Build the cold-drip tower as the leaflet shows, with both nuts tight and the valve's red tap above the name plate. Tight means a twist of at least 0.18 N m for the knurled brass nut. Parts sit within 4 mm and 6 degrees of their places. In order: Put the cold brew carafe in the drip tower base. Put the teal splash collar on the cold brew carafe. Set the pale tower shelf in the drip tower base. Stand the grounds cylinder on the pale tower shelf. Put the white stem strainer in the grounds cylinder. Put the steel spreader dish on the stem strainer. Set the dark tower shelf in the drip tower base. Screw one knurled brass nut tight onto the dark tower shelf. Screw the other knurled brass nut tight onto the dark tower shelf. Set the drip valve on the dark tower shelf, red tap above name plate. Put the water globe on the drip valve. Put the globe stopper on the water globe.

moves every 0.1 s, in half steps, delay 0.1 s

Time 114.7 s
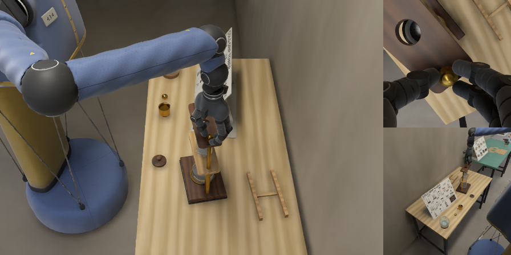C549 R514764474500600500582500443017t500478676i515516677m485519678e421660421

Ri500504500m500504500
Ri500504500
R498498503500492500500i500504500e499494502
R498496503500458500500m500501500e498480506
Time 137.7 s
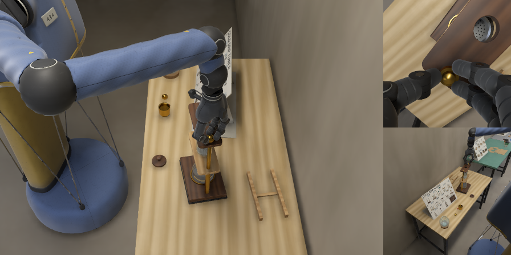C549 R513764473500600500575500566013t500481676i515516677m485517678e420659421

R498498506500592500500e503506500
R498498506500590500500e501484506
R498496506500588500500
R498496506500590500500e501508498
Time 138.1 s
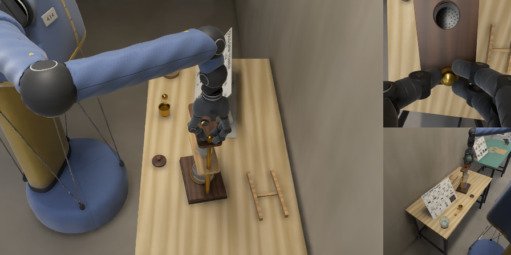C549 R513764474500600500600500502013t500481676i515516677m485517678e420659421

R499498504500590500500t500512496m500489496
R499496504500562500500
hold
R498498503500504500500
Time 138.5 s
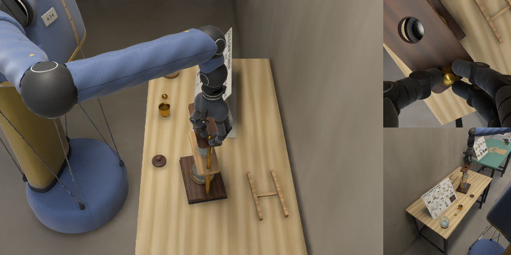C549 R513764474500600500583500445012t500482676i515516678m485518678e421660420

hold
Rt500510496m500490496
Rt500504498i500497499m500496498e500494503
R498496503t500499500i500501500m500501500
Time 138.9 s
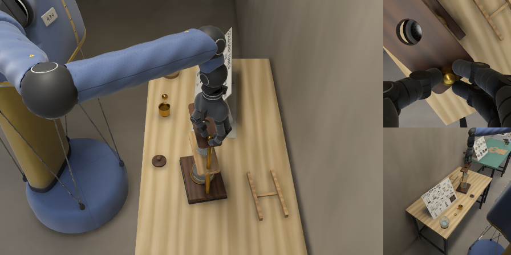C549 R513764474500600500582500443013t500482676i515516678m485518678e421660420

Rt500498500i500502500m500502500e502492504
Rt500497500i500503500m500503500
Rt500496500i500504500m500504500
Rt500495500i500506500m500505500
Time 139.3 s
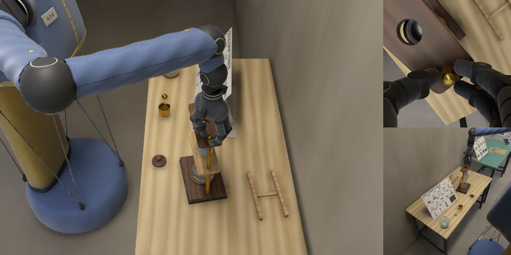C549 R513764474500600500582500443018t500479676i515519678m485521678e420658421

Ri500506500m500505500
Ri500504500m500502500
hold
R499496504500498500500t500499500
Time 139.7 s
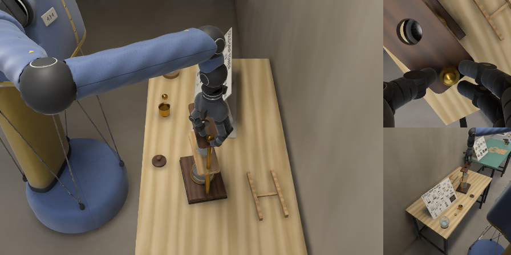C549 R513764474500600500582500443028t500475676i515525678m485525678e420658421

R498496503500468500500e500482507
R499496502500432500500
R497494500500414500500e498482506
R497496500501408498500
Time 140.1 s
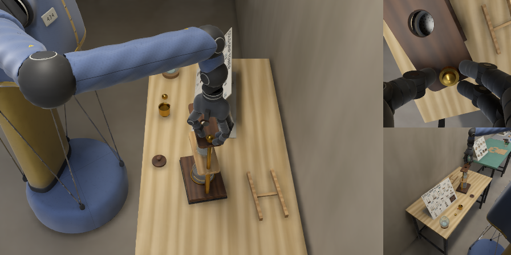C549 R513764474500600500597500474028t500474676i515525678m485525678e420655422

R497496500501406498500e499488504
R497496500500406500500
R499496502498406499500e501484508
R499498502500406500500
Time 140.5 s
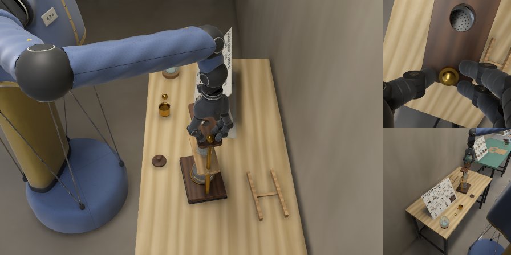C549 R513764474500600500590500544028t500474676i515525678m485525678e420651423

R499496502500406500500e501484508
R500496500501408498500
R500496500501412498500
R502496501500412500500
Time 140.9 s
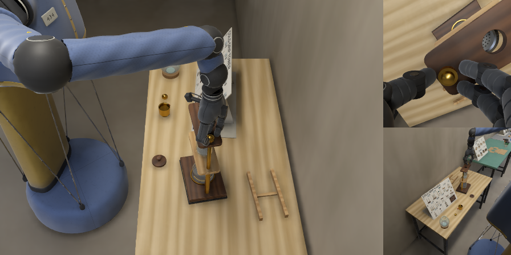C549 R513764473500600500539500592028t500474676i515525678m485525678e419647425

R500496503498410499500
R500498503501408498500
R499496504501406498500
R500496503500406500500e505480514
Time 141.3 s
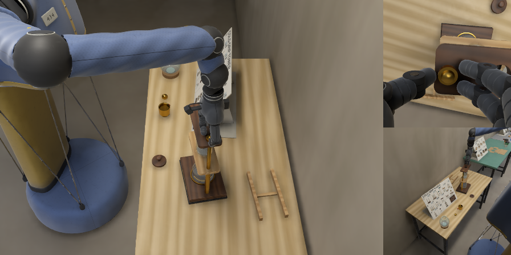C549 R514764473500600500470500595028t500474676i515525678m485525678e420644426

R500498503498406499500
R501496506500406497500e504480515
R498496503500406500500
R498496503500404500500e505480516
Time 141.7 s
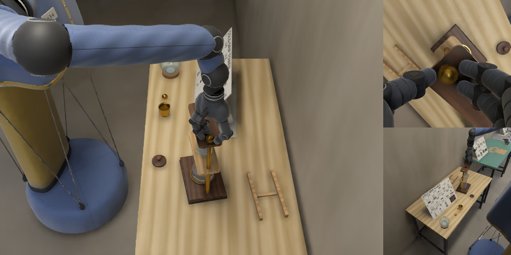C549 R514764473500600500414500552028t500474676i515525678m485525678e420639430

R499496504501404498500
R499496504501402498500e504478518
R499496504501402498500
R498496506501402498500
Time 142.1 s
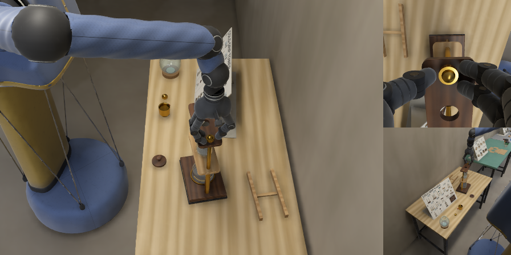C549 R514764474500600500402500479028t500474676i515525678m485525678e420634434

R496498505500402500500e506476522
R498496503498402499500
R499496504501402498500e505474524
R496498505501404498500
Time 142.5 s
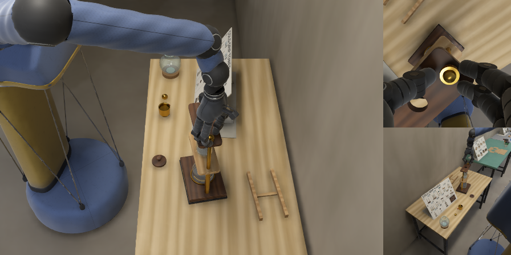C549 R514764474500600500443500418028t500474676i515525678m485525678e421627439

R495498504501404498500
R496498502500406500500t500504500i500496500m500495500e505500506
R499498502500406500500m500494500e504508498
R498500503501408498500t500505500i500495500e504508495
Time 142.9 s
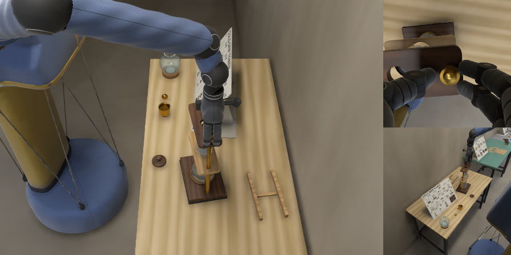C549 R514764474500600500522500402023t500477676i515522678m485522678e421623443

R496498502501434498500t500505500i500495500m500494499
Rt500504500i500495500m500499499e504510495
R499496504500524500500t500499500i500495500e504532478
R502496504499570502500t500503499i500498499m500496499
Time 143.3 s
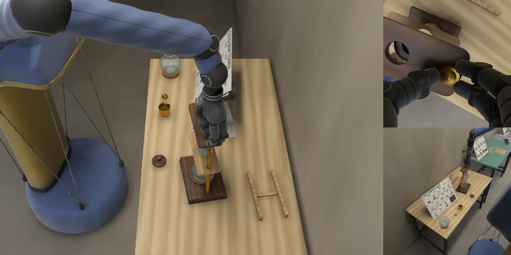C549 R514764474500600500546500411018t500480677i515519678m485520678e421623442

R500498503499592502500t500507497i500495497m500490497
R499498504499596502500t500513495i500492496m500488496
R498498503498598499500
R499496502498598499500e503532480
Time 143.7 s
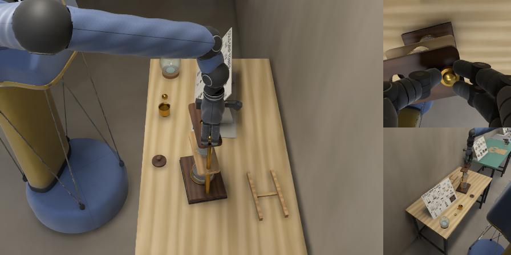C549 R514765474500600500480500402013t500482676i515517677m485518678e421631436

R499496502499596502500
R499498502499596502500i500493498
R499496502500596500500m500490497e502530484
R496496502500596500500
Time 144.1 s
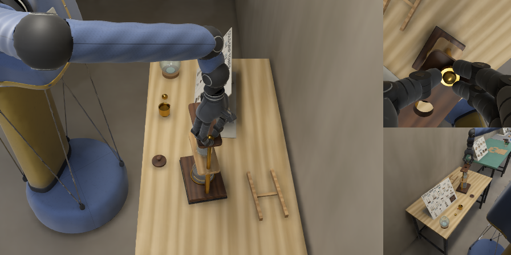C549 R515764474500600500419500441013t500482676i515516677m485518678e421637432

R496498502499596502500
R498498503499596502500e507528488
R498498503499596502500
R496498502499598502500
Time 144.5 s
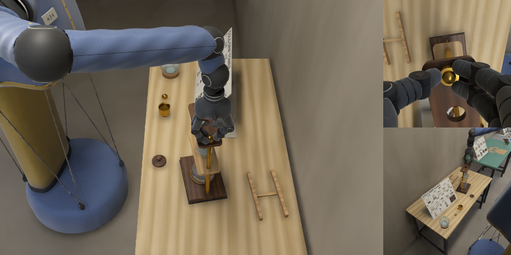C549 R514764473500600500402500520013t500481676i515516677m485517678e420643428

R495498504500598500500e501526488
R496498505500596500500
R496498505500596500500
R496498505499596502500e504524491
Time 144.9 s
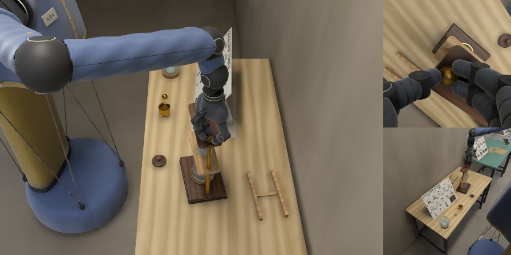C549 R514764473500600500435500576013t500481676i515515677m485517678e420647425

R496498505499596502500
R496498505500596500500
R496498505500594500500e502522491
R496498505502592501500
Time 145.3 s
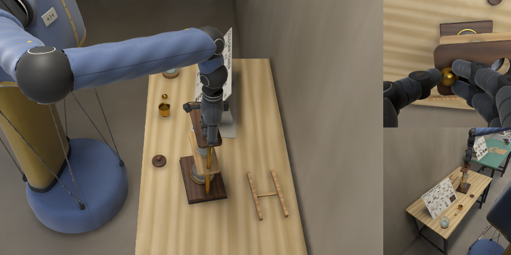C549 R514765473501600500503500600013t500481676i515515677m485517678e420652423

R497498508502592501500i500495499
R497498508500592500500e504520495
R498498506499578502500e504512498
R498496506500540500500
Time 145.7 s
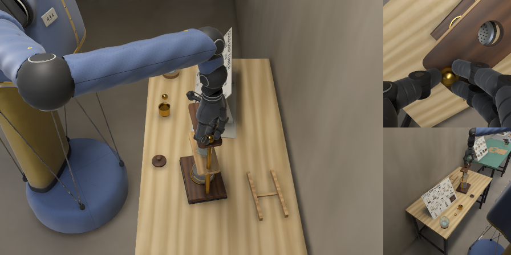C549 R513764473500600500566500575013t500481676i515515677m485517678e420655421

R498498506500510500500
hold
hold
R498498506500538500500t500514495i500494497m500489496
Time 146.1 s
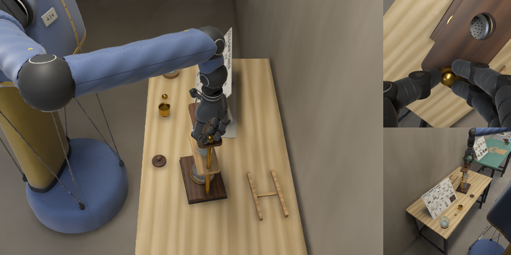C549 R513764473500600500574500567013t500481676i515515677m485517678e420656421

R498498506500578500500t500518492i500490496m500485494
R498498506500564500500t500519492e502514497
R498498506500526500500t500519492i500490496m500484494
hold
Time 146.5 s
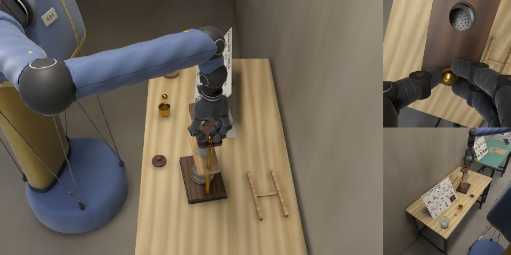C549 R513764474500600500595500532010t500483675i515514677m485517678e420658421

Rt500516494i500492497
Rt500508497i500496499m500488496
Rt500502499i500499499m500495498
Rt500498500i500501500m500501500
Rt500497500i500503500m500503500
Rt500496501i500504501m500504501
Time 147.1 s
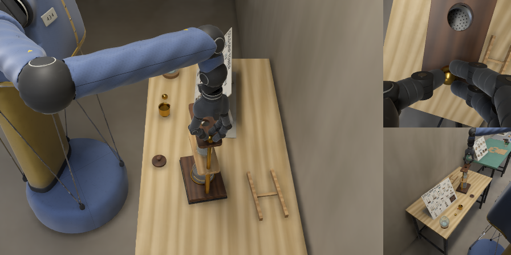C549 R513764474500600500595500532006t500486674i515512676m485516677e420658421

R498504503t500495501i500506501m500505501
Rt500491502i500508501m500507501
Rt500488503i500508501m500506500
Rt500488503i500506501m500504500
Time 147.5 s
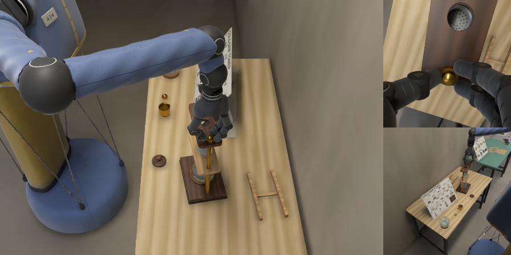C549 R513764474500600500595500532019t500479675i515519677m485522678e420658421

Rt500494502i500504501
Rt500500501
Rt500503500
hold
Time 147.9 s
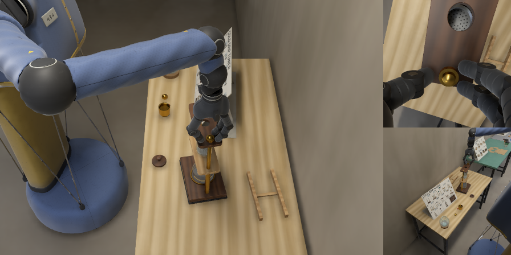C549 R513765474500600500595500532029t500472677i515524678m485525678e420658421

hold
hold
R499496502500494500500
R499496502500460500500
R499496502500426500500
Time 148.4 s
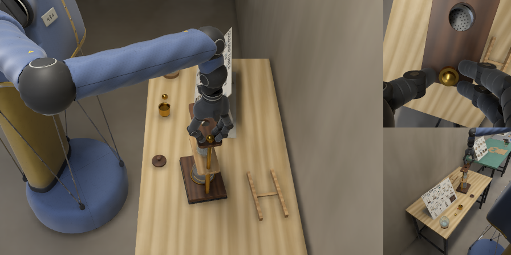C549 R513764474500600500592500538028t500474677i515524678m485525678e420658421

R499496502500410500500e501486506
R499498502500406500500t500503500i500498500m500498500
R499498502500408497500t500506500i500495500m500495500e501486506
R499498502501410498500
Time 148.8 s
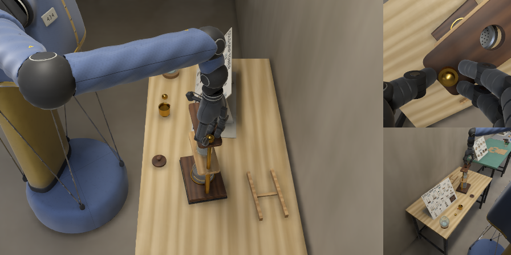C549 R513765473500600500547500588026t500475677i515523678m485524678e420655422

R499496502500436500500t500506500i500495500m500495500
R499498502500474500500t500501500i500495500m500495500
Ri500495500m500500499
Ri500495500m500500499
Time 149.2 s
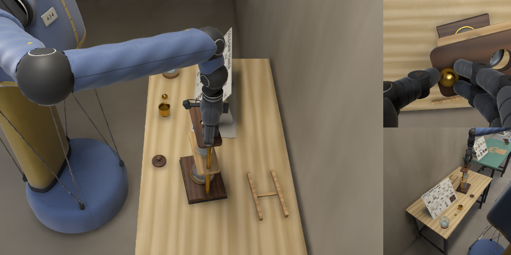C549 R513765473500600500512500599017t500479677i515517678m485520679e420653423

Rt500504498i500499499m500497499
Rt500512496i500494498m500491498
R498496503500528500500t500517493i500490495m500487496
R498496503500566500500t500516494i500490496e502514497
R496498505500570500500t500517493i500489496m500488496
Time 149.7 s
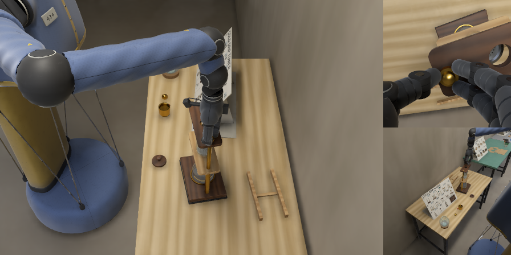C549 R513765473500600500527500596013t500481676i515515677m485518678e420654422

R498496506498538499500t500518492i500489495m500487495
R499498504t500520491i500488495m500485494
hold
hold
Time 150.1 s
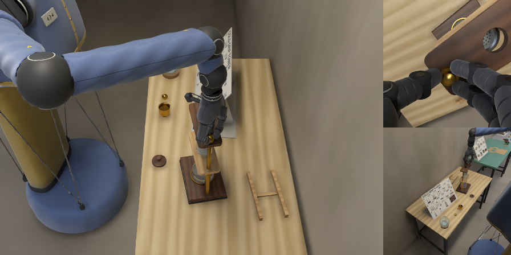C549 R513764473500600500550500587011t500482676i515513677m485518678e420655422

Rt500511496i500494498m500491497
Rt500501500i500499500m500499500
Rt500498500i500501500m500501500
Rt500498500i500503500m500503500
Rt500497500i500504500m500504500
Rt500496500i500509500m500506500
Rt500495500i500510501m500504500
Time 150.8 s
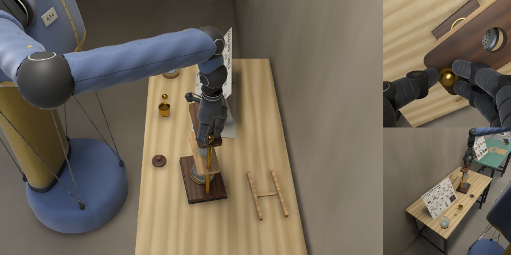C549 R513765473500600500550500587020t500477677i515518677m485522678e420655422

Rt500496500
Rt500498500i500504501
Ri500501500
R498496503500482500500t500501500
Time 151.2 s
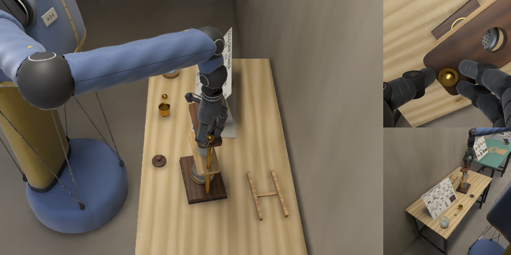C549 R513765473500600500550500587029t500473677i515525678m485524678e420655422

R499498502500446500500
R502498501500418500500e504486508
R500498503500408500500
R499496504500406500500
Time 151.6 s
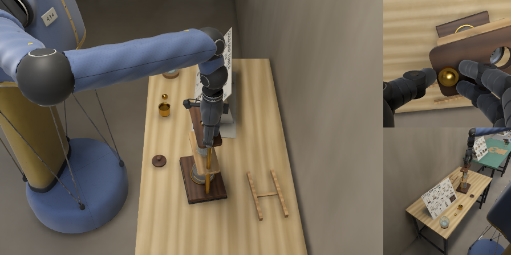C549 R514765473500600500507500600028t500474677i515525678m485524678e420653423

R500496503500406500500e503484510
R500496503501406498500
R499496504501428498500
R498496503498466499500
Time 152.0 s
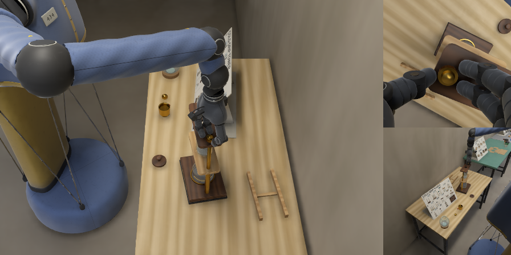C549 R514765473500600500437500578028t500474677i515525678m485524678e420649425

hold
hold
R499498502t500504500i500497500m500496500
R500498500t500505500i500496500m500495500
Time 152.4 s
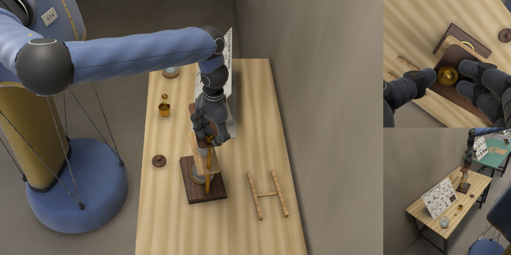C549 R514765473500600500434500575028t500474677i515525678m485524678e420648425

Rt500505500
Rt500505500i500496500m500495500
Rt500501500i500496500m500499500
Rt500499500
Rt500502499i500501500m500499499
R498498503500508500500t500510497i500496499m500493498e502500501
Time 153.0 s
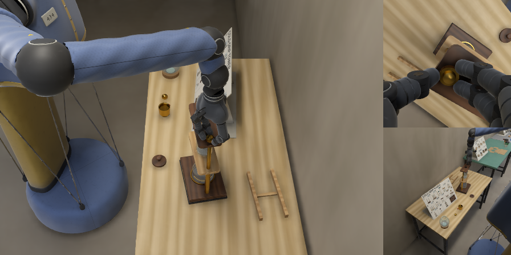C549 R514765473500600500434500575019t500478677i515519678m485520678e420649425

R499498502500542500500t500518493i500490496m500488495e502510497
R496496502500574500500t500522491i500485494m500484494
R496496502500560500500t500520491
R498496503500526500500m500486495
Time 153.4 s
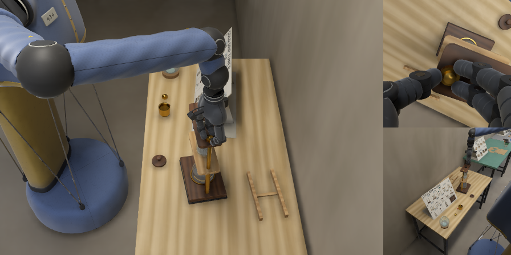C549 R514765473500600500460500591013t500482676i515517677m485517677e420650424

Rt500518492m500484494
hold
R499498504500502500500i500489496
R499498504500532500500e503506500
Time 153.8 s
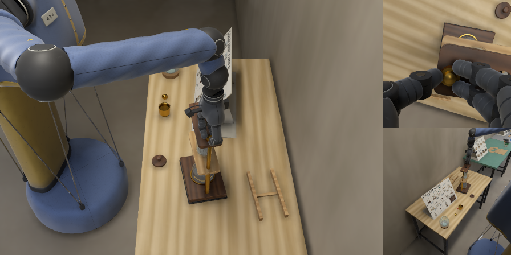C549 R514765473500600500470500595012t500483676i515516677m485518677e420651423

R496498505500570500500
R496498505500570500500
R499498504502536501500
hold
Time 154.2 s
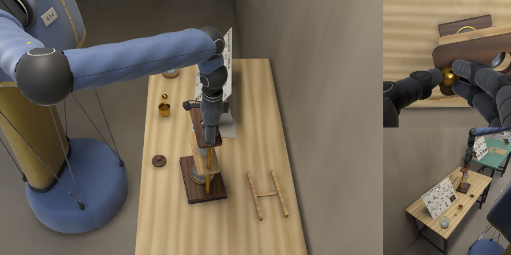C549 R514765473500600500509500600012t500483676i515515676m485518678e420653423

R499500504500504500500
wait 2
Rt500509496i500495498m500491497
Rt500499500i500499500m500499500
Rt500499500i500502500m500501500
Rt500498500i500503500m500503500
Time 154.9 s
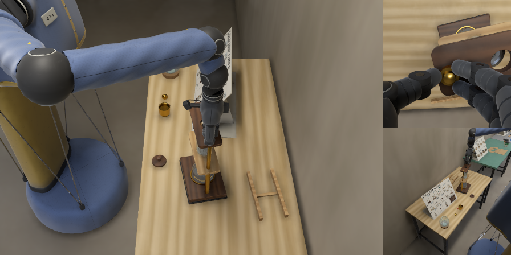C549 R514764473500600500510500599014t500481676i515515676m485519678e420653423

R500500503t500498500i500505500m500504500
Rt500496500i500507501m500505500
Rt500495500i500509502
Rt500495500i500508502m500502500
Rt500498500i500505501
